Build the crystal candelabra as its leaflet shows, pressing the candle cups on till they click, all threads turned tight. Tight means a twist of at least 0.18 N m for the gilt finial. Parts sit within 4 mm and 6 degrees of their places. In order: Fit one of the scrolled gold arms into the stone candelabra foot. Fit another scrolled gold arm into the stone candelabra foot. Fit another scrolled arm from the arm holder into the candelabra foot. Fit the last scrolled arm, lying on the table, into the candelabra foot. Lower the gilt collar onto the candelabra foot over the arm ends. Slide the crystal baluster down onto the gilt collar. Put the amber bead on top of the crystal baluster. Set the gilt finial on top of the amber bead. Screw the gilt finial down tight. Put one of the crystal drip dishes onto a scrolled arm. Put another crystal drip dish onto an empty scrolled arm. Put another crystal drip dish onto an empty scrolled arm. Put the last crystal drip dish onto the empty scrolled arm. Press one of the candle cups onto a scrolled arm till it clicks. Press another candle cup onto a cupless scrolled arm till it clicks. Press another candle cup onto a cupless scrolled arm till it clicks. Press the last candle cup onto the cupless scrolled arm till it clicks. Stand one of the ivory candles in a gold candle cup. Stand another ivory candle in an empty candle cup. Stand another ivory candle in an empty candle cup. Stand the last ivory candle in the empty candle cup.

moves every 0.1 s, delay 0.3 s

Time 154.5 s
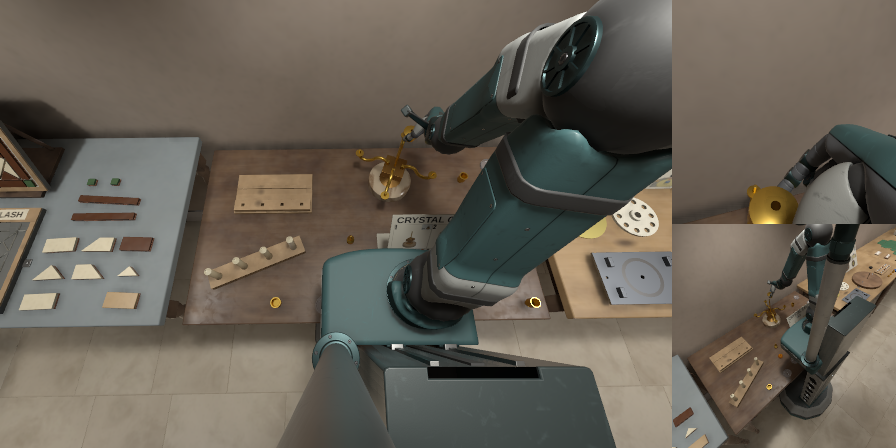C569 R552645373465588531567500575022t514520624i514571625m506544563e545528284 E500569

hold
R499502500
R499505500500499499500
R500505500
R500504500
R500503500
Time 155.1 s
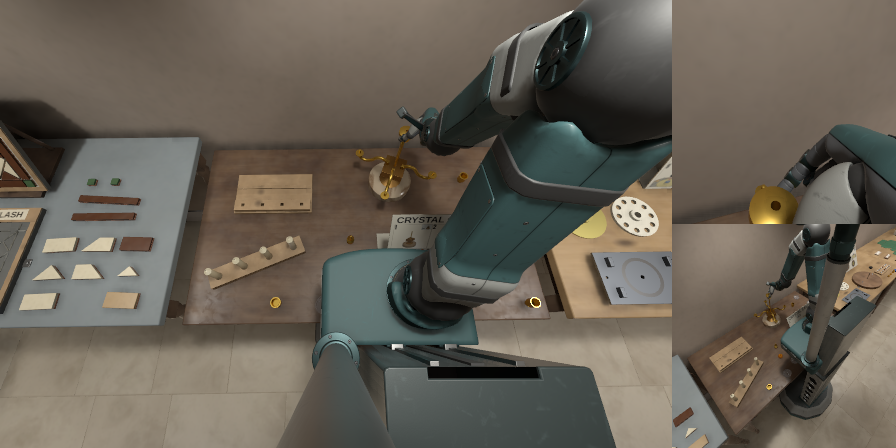C569 R550647374464588532566500575022t514520624i514571625m506544563e545528286 E500569

R500503500
hold
hold
hold
R500508500
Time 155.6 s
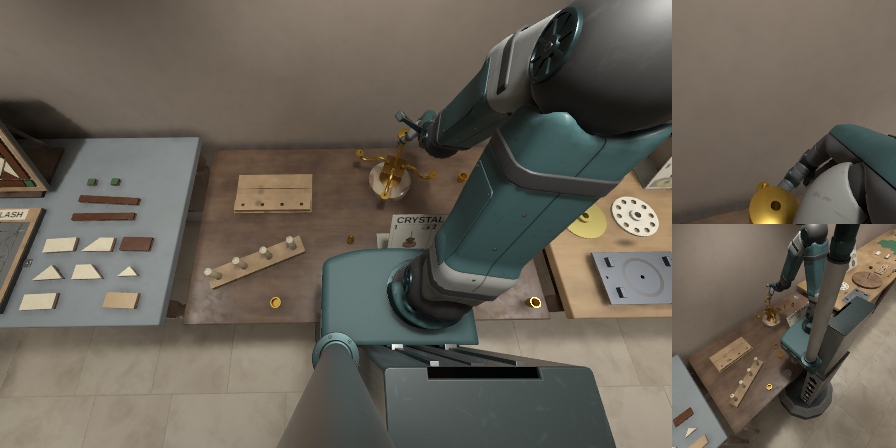C569 R550649374464588531565499576022t514520624i514571625m506544563e545529289 E500569

R500517500
R500524500
R500526500
R500528499t501520495
R500528500
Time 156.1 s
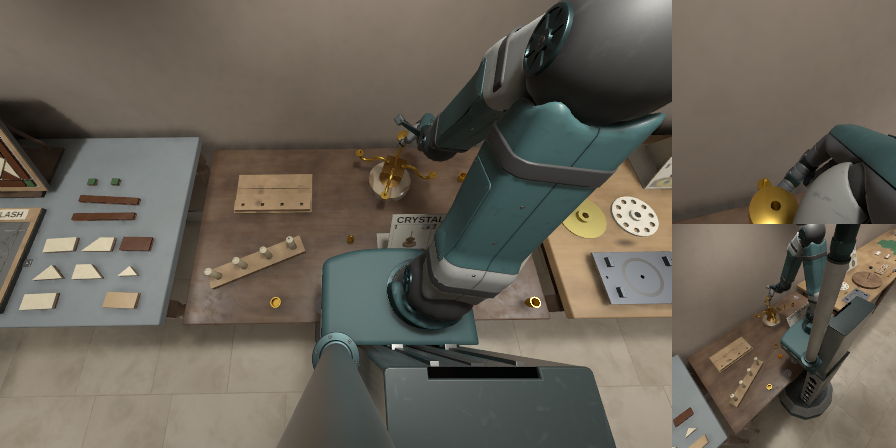C569 R550653374464588531565499576022t514520624i514571625m506544563e546530293 E500569

R500528500
R500528500
R501527500
R501527500
R500524500
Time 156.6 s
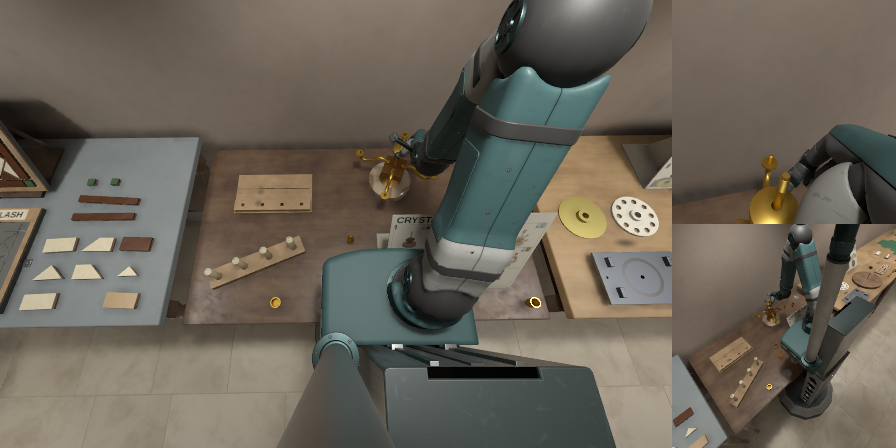C569 R550667374464588531565499576022t514521624i514571625m506544563e549538309 E500569

R500518500
R500510500
R501503499
hold
hold
